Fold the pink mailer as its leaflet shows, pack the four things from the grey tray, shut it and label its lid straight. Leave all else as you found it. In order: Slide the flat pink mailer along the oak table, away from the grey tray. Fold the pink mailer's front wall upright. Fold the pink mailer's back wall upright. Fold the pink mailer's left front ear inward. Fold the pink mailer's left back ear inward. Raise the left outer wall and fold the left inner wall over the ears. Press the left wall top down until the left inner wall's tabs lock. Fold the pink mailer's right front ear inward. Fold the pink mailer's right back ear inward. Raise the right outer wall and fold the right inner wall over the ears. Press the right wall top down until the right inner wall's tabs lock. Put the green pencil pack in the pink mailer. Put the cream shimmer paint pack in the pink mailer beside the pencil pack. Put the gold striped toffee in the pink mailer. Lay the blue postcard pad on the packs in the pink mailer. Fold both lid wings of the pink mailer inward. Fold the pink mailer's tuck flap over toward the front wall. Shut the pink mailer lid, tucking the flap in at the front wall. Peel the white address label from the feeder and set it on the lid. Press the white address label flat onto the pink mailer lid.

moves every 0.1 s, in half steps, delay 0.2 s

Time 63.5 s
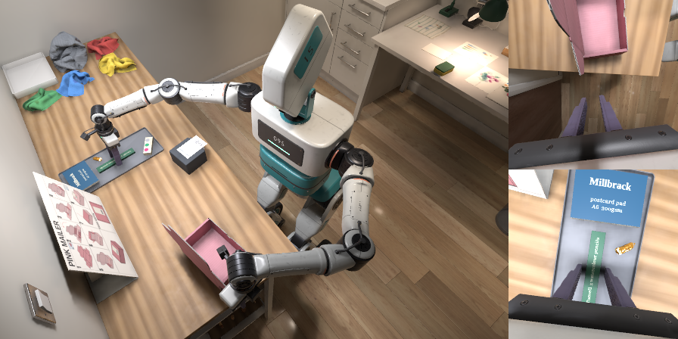C554 R337787475490599491435500576054e416709498 L489747310500600500569500572030e560698326

hold
hold
hold
hold
hold
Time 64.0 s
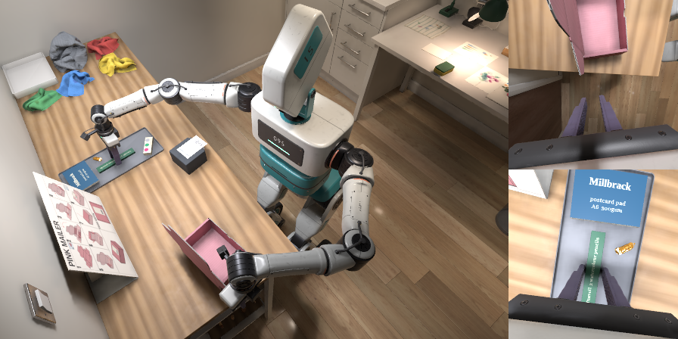C554 R337787475490599491435500576033e416709498 L489747310500600500569500572030e560698326

hold
R500500500500500500496
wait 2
R508456494
R517416485500502500500
R538412470500512500500
R557430455500522500500
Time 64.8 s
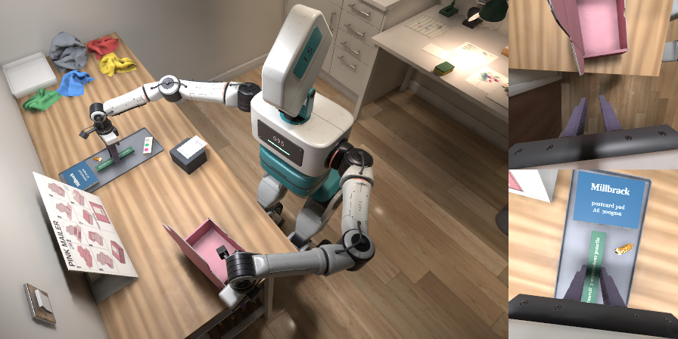C554 R338781473489599491435500576031e416707500 L489747310500600500569499572030e560698326

R573442442500528500500
R588450431500532498500e516472533
R597458420500536498500e511474517
R601464416500538498500e506478504
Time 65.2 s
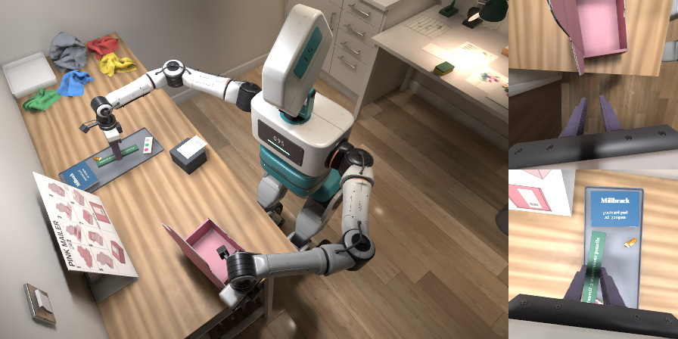C554 R351766463487599493450499586031e420698511 L489747310500600500569499572030e560698326

R603472416498538496500e499480488
R605482416498536496500e494480474
R605492414500536498500e492474458
R605498414500538498500e491470446
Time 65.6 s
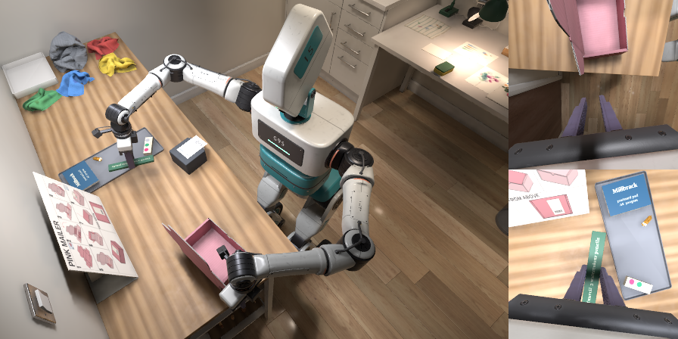C554 R373758446486599497476500597031e421693513 L489747310500600500569499572030e560698326

R605500414500538498500
R605500414498538498500
R605502414498538498500
R605502414500536498500e503468408
